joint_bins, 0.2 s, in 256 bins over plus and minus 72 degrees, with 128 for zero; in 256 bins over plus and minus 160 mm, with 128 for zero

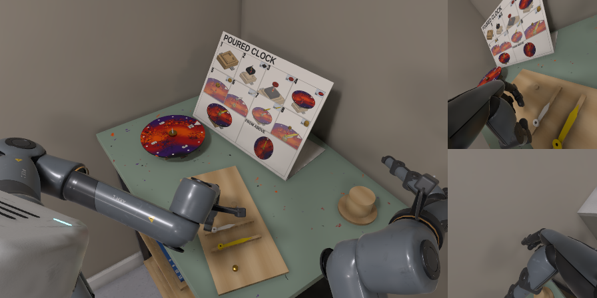R joints 36 24 -33 120 -5 -73 138, 636 -27 353, 67 73 -16, 70 -69 -21, 96, tips 17 -13 122, 29 106 123, 6 107 125, -18 107 121. L joints 12 77 -43 139 24 -94 111, 441 303 54, 0 0 -100, -67 -74 0, 12, tips 17 -26 107, 26 -67 109, 6 -44 75, -13 -41 67. Torso joints 680. Camera 129 -144 783, 46 57 -68, 77 -63 -1

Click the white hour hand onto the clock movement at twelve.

128 128 128 128 128 128 128 255 128 128 128 128 128 128 128 128 128 128 128 128 131 123 124 127 126 123 130 33 128 128 128 128 128 128 128 128 128 128 128 128 128
